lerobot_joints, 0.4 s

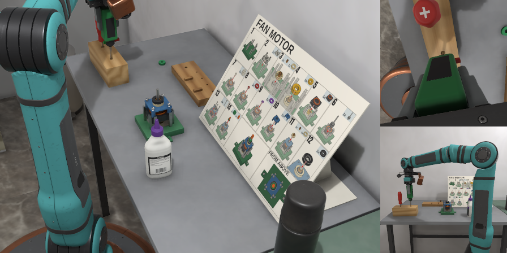R joints -45 -5 102 0 84 147, 445 383 192, 0 -1 -100, 98 -21 0, 42. Camera -248 -828 889, 50 60 -62, 77 -64 0
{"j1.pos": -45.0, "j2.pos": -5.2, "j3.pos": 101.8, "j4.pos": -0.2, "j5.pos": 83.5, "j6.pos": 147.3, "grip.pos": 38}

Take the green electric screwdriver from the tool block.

{"j1.pos": -44.1, "j2.pos": -6.5, "j3.pos": 96.4, "j4.pos": -0.3, "j5.pos": 90.1, "j6.pos": 146.4, "grip.pos": 25}
